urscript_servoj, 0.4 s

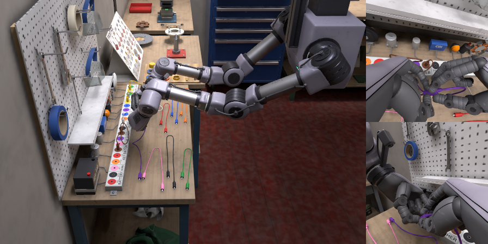R joints 41 -6 64 54 -68 -14, 677 -8 142, -10 75 -66, 89 37 28, 4, tips 15 37 124, 21 56 125, 5 56 125, -11 40 63, -27 38 57. L joints 50 -14 52 20 -80 40, 674 4 119, -29 -72 -63, -86 -9 50, 1, tips 15 -35 107, 22 -56 110, 5 -46 63, -12 -43 55, -28 -41 50. Torso joints 523. Base. Camera 540 1329 1000, -2 -83 -56, -100 2 0
servoj([0.7238, -0.1079, 1.1130, 0.9500, -1.1786, -0.2486]) # right
rq_move(245) # right
set_thumb([0.015, 0.037, 0.124]) # right
set_index([0.021, 0.056, 0.125]) # right
set_middle([0.005, 0.056, 0.125]) # right
set_ring([-0.011, 0.040, 0.063]) # right
set_little([-0.027, 0.038, 0.057]) # right
servoj([0.8743, -0.2361, 0.9113, 0.3517, -1.3990, 0.6980]) # left
rq_move(253) # left
set_thumb([0.015, -0.035, 0.107]) # left
set_index([0.022, -0.056, 0.110]) # left
set_middle([0.005, -0.046, 0.063]) # left
set_ring([-0.012, -0.043, 0.055]) # left
set_little([-0.028, -0.041, 0.050]) # left
set_torso([0.523])
set_base([0.000, 0.000, 0.0000])

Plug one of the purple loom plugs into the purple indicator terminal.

rq_move(255) # right
set_thumb([0.016, 0.052, 0.119]) # right
set_index([0.020, 0.047, 0.122]) # right
set_middle([0.005, 0.049, 0.122]) # right
set_ring([-0.011, 0.040, 0.059]) # right
set_little([-0.027, 0.038, 0.053]) # right
servoj([0.8744, -0.2329, 0.9076, 0.3548, -1.3967, 0.6951]) # left
rq_move(250) # left
set_thumb([0.015, -0.034, 0.107]) # left
set_index([0.022, -0.057, 0.110]) # left
set_middle([0.005, -0.046, 0.062]) # left
set_little([-0.027, -0.040, 0.051]) # left
